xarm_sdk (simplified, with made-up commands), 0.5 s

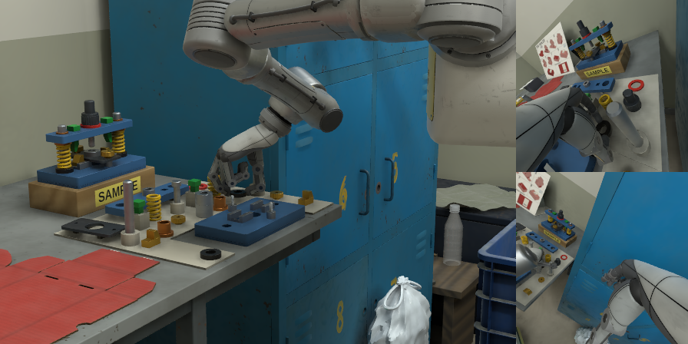R 288 -456 312, -10 12 -99, 94 -31 -14, 104, tips 9 -10 133, 25 112 135, 7 113 135, -11 113 131. L 493 -229 16, 5 -7 -100, -92 -38 -2, 14, tips 16 -30 122, 18 -72 123, 7 -47 69, -11 -45 61. Camera 89 1317 466, 22 -94 -25, -97 -23 -1
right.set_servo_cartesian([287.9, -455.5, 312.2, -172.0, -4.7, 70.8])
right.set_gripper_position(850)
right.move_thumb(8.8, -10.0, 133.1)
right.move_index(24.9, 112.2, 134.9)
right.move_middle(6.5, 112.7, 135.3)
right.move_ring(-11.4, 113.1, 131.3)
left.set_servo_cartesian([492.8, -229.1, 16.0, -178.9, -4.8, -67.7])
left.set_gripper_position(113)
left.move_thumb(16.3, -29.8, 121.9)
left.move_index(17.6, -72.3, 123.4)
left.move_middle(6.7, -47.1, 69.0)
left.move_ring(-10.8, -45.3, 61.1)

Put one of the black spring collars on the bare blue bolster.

right.set_servo_cartesian([288.0, -455.5, 312.1, -172.0, -4.7, 70.9])
left.set_servo_cartesian([469.0, -212.0, 39.2, -178.9, -4.7, -69.6])
left.set_gripper_position(0)
left.move_thumb(16.2, -37.6, 120.1)
left.move_index(18.8, -65.0, 120.7)
left.move_middle(6.7, -48.1, 67.7)
left.move_ring(-10.8, -46.3, 60.1)
